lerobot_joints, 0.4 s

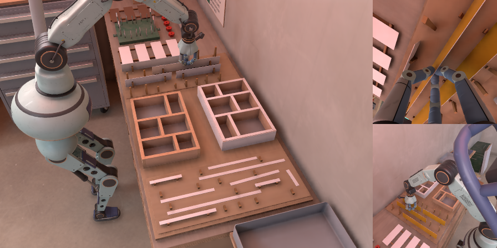R joints -3 37 87 17 48 81, 546 82 67, 0 22 -98, 2 -98 -22, 0, tips 0 -9 147, 6 4 146, -7 4 146. Torso joints 274. Base. Camera 206 -1271 1079, 17 68 -72, 97 -25 0
{"j1.pos": -2.7, "j2.pos": 37.1, "j3.pos": 87.5, "j4.pos": 16.6, "j5.pos": 47.9, "j6.pos": 80.5, "grip.pos": 0, "thumb_x.pos": 0.0, "thumb_y.pos": -8.7, "thumb_z.pos": 146.5, "index_x.pos": 5.7, "index_y.pos": 4.1, "index_z.pos": 146.4, "middle_x.pos": -6.6, "middle_y.pos": 4.1, "middle_z.pos": 146.0, "t1.pos": 274.2, "forward.pos": 0.0, "left.pos": 0.0, "turn_left.pos": 0.0}

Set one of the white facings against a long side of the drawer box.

{"j1.pos": -1.8, "j2.pos": 33.9, "j3.pos": 86.8, "j4.pos": 15.8, "j5.pos": 51.9, "j6.pos": 81.0, "grip.pos": 0, "thumb_x.pos": 0.0, "thumb_y.pos": 0.1, "thumb_z.pos": 142.2, "index_x.pos": -4.8, "index_y.pos": -2.7, "index_z.pos": 139.7, "middle_x.pos": 2.4, "middle_y.pos": -2.3, "middle_z.pos": 140.0, "t1.pos": 274.3, "forward.pos": -0.1, "left.pos": -0.1, "turn_left.pos": 0.0}
